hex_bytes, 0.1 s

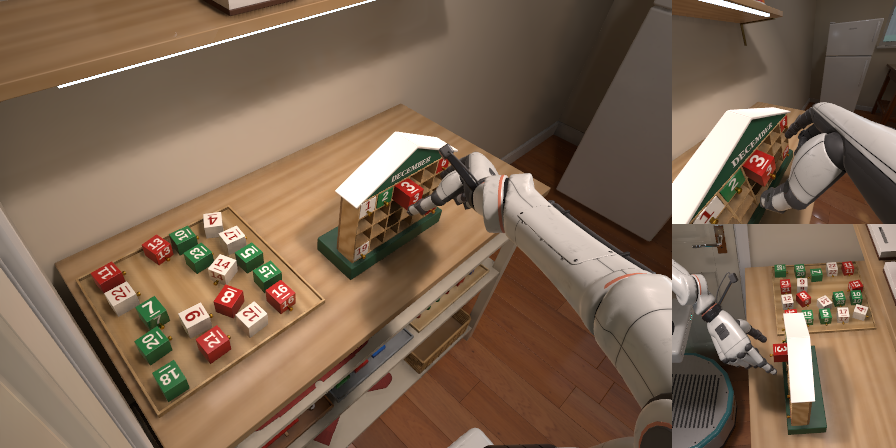R 238 614 727, -45 78 44, 62 -9 78, 75, tips 21 1 177, 22 134 178, 9 62 105, -14 57 93, -30 56 81. Base. Camera 852, 4 71 71, 100 -6 0

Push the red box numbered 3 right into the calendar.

80E8217F98088367B16F3800800800800800800800800800800800800800800800800800800
